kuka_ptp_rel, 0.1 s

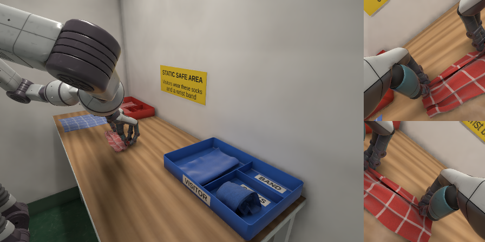R joints 78 42 -112 112 21 -60 93, 578 -95 24, 0 0 -100, 99 10 0, 0, tips 21 47 154, 30 63 155, 5 62 154. L joints 32 36 -52 111 14 -72 51, 583 92 25, 0 0 -100, -99 11 0, 0, tips 21 -48 154, 32 -63 155, 5 -62 154. Torso joints 569. Base. Camera 262 -967 477, 56 75 -36, 80 -59 1

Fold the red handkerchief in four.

R: PTP_REL {A1 0.30, A2 0.21, A3 0.21, A4 0.48, A5 0.46, A6 -0.30, A7 -0.29}
L: PTP_REL {A1 0.25, A2 -0.03, A3 0.16, A4 0.41, A5 0.32, A6 -0.62, A7 -0.10}
